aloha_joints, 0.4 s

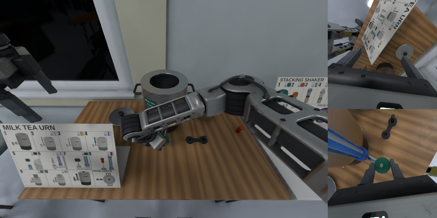R joints 82 -3 -107 97 -114 104 154, 367 2 162, 33 -41 -85, -78 -63 0, 41. L joints 142 74 -121 117 -69 101 -29, 344 331 390, 0 0 -100, 94 35 0, 110. Torso joints 471. Base. Head 0 45. Camera 122 0 586, 71 1 -71, 1 -100 0
[2.479, 1.288, -2.119, 2.039, -1.210, 1.761, -0.498, 1.00, 1.426, -0.056, -1.862, 1.701, -1.996, 1.819, 2.690, 0.37, 0.471, 0.000, 0.000, 0.000, 0.007, 0.786]

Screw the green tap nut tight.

[2.478, 1.289, -2.120, 2.040, -1.211, 1.759, -0.497, 1.00, 1.437, -0.100, -1.865, 1.570, -1.862, 1.833, 2.860, 0.25, 0.472, 0.000, 0.000, 0.000, 0.006, 0.784]
